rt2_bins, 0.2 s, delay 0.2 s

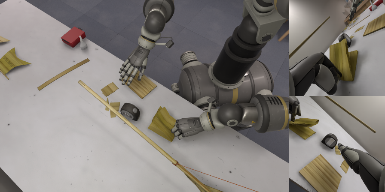R 522 100 821, 1 2 -100, 73 69 2, 26, tips 47 87 62, 22 121 81, 3 129 86, -15 122 82, -33 103 71. L 420 342 767, 33 -1 -94, -94 1 -33, 0, tips 18 -37 67, 15 -39 104, 5 -36 62, -8 -33 55, -18 -32 50. Camera 578 566 1466, -8 -48 -87, -99 14 1

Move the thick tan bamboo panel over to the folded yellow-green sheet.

0 130 127 128 128 128 125 175 128 128 128 128 128 128 128 128 128 128 128 128 128 128 128 128 128 128 128 128 128 255 128 128 128 128 128 128 128 128 128 128 128 128 128 128 128
